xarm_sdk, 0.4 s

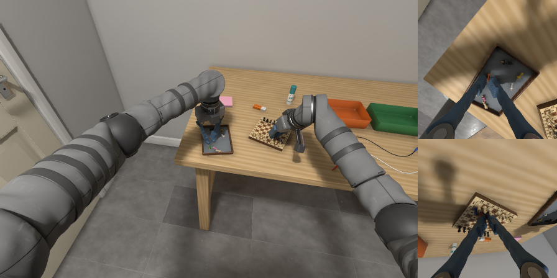R 746 -103 41, 45 26 -86, -45 89 3, 4. L 688 143 17, 0 0 -100, 62 -79 0, 7. Camera 99 17 629, 68 15 -71, 21 -98 0
right.set_servo_cartesian([745.5, -103.1, 41.1, 177.8, 30.9, -154.3])
right.set_gripper_position(30)
left.set_servo_cartesian([687.7, 142.7, 16.6, 180.0, 0.0, 38.2])
left.set_gripper_position(51)

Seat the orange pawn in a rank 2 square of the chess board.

right.set_servo_cartesian([745.5, -103.2, 39.2, 177.8, 30.9, -154.3])
right.set_gripper_position(29)
left.set_servo_cartesian([687.4, 142.7, 44.9, 180.0, 0.2, 38.1])
left.set_gripper_position(55)
